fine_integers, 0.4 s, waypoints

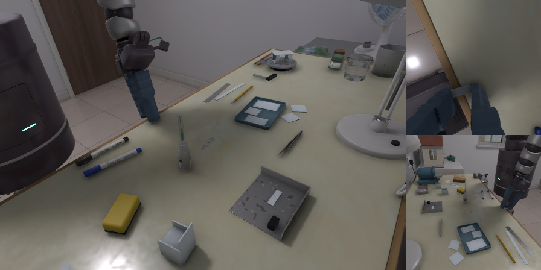R 226 300 762, 27 -6 -96, 94 -20 28, 28. Camera 743 -84 1127, -53 62 -58, 78 62 -5
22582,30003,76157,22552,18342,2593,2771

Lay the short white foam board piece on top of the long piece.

22592,30298,76557,22512,18420,2565,2686
